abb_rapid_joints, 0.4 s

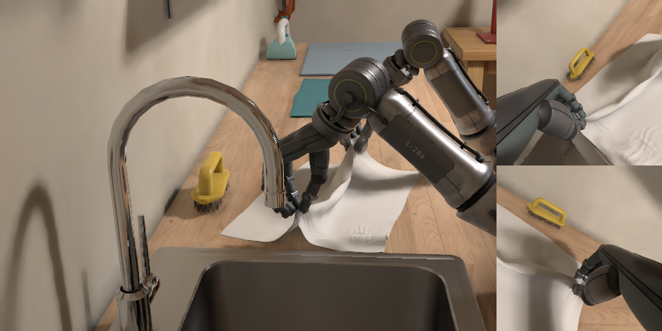R joints 27 16 120 1 -109 25, 636 -316 72, 4 -2 -100, 95 -31 4, 0, tips 19 51 146, 25 68 149, 5 66 148, -15 62 145, -33 65 130. L joints 45 -11 88 2 -93 -8, 730 -5 72, 0 0 -100, -89 46 0, 0, tips 19 -52 146, 25 -67 148, 5 -69 148, -15 -65 145, -33 -67 130. Torso joints 789. Camera 653 1013 527, 15 -92 -35, -99 -14 -4
T_ROB_R: MoveAbsJ [26.6,15.8,119.5,0.8,-108.7,24.6], vmax, fine, tool0;
T_ROB_R: g_MoveTo 0.0;
T_ROB_R: Set_thumb [18.9,51.1,146.1];
T_ROB_R: Set_index [25.2,67.7,148.8];
T_ROB_R: Set_middle [4.7,65.5,148.0];
T_ROB_R: Set_ring [-14.7,62.4,144.6];
T_ROB_R: Set_little [-33.2,64.8,129.9];
T_ROB_L: MoveAbsJ [44.6,-11.2,87.6,1.6,-93.1,-8.2], vmax, fine, tool0;
T_ROB_L: g_MoveTo 0.0;
T_ROB_L: Set_thumb [19.1,-51.6,145.6];
T_ROB_L: Set_index [24.9,-67.2,148.2];
T_ROB_L: Set_middle [5.2,-68.7,148.1];
T_ROB_L: Set_ring [-14.7,-65.2,144.8];
T_ROB_L: Set_little [-33.0,-67.3,130.0];
Set_torso [788.6];

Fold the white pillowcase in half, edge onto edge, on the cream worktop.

T_ROB_R: MoveAbsJ [26.2,15.0,127.0,-2.6,-107.9,22.2], vmax, fine, tool0;
T_ROB_R: Set_thumb [18.6,56.0,144.4];
T_ROB_R: Set_index [24.9,62.6,147.2];
T_ROB_R: Set_middle [4.8,65.7,147.8];
T_ROB_R: Set_ring [-14.7,62.3,144.6];
T_ROB_R: Set_little [-33.1,64.7,129.9];
T_ROB_L: MoveAbsJ [45.6,-11.1,94.0,0.6,-97.8,-2.7], vmax, fine, tool0;
T_ROB_L: Set_thumb [19.1,-54.7,144.6];
T_ROB_L: Set_index [24.7,-63.8,147.0];
T_ROB_L: Set_middle [5.2,-67.9,147.8];
T_ROB_L: Set_ring [-14.7,-65.1,144.8];
T_ROB_L: Set_little [-32.9,-67.5,130.0];
